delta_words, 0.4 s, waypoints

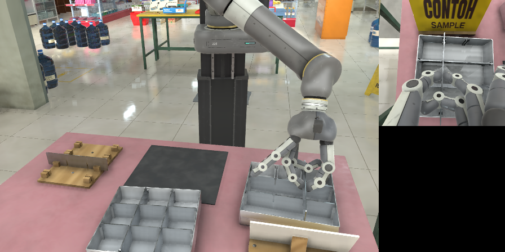R 269 481 647, -14 89 -42, -96 -1 29, 0, tips 0 -10 175, 30 123 159, 0 11 174, -30 -25 119. Camera 1350, -2 44 90, 100 4 0

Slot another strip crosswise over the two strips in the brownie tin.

R left 1 down 10 away 1 tipnear 1t500506497i500501499m500492497r500500500
